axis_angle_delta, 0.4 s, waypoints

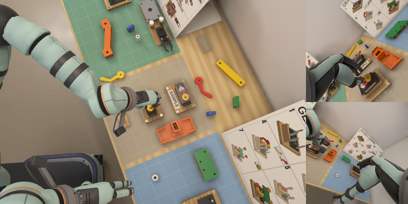R 459 88 1100, 0 0 -100, 100 0 0, 81, tips 13 -10 103, 18 89 104, 3 89 105. L 561 307 920, 3 1 -100, -95 -30 -3, 12, tips 13 -25 105, 21 -52 106, 5 -49 105. Base. Camera 581 143 1680, -1 22 -98, 100 -7 -3

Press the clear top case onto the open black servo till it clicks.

left position: 1.0 2.3 2.1; gripper: 6.6; thumb: 0.0 2.8 0.0; index: -0.1 -2.8 0.0; middle: 0.0 -3.1 0.1
